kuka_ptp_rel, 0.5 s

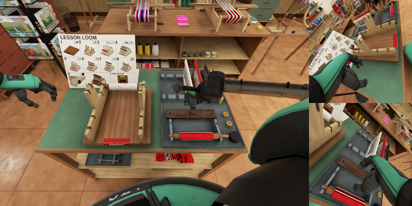R joints 16 80 -42 131 38 -68 78, 356 -293 940, -15 9 -98, 92 -35 -17, 54, tips 15 12 124, 24 81 125, 7 81 125, -10 41 66, -21 39 60. L joints 50 43 -38 73 87 -79 -59, 543 255 1007, 0 0 -100, -32 95 0, 44, tips 15 -17 124, 24 -76 125, 6 -77 125, -10 -40 66, -21 -39 60. Torso joints 375. Base. Head -20 51. Camera 81 -27 1426, 58 -22 -79, -35 -94 1

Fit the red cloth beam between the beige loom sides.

R: PTP_REL {A1 -9.37, A2 9.60, A3 -6.72, A4 4.08, A5 -8.50, A6 11.92, A7 11.06}
R: GRIP(54.4)
L: GRIP(44.8)
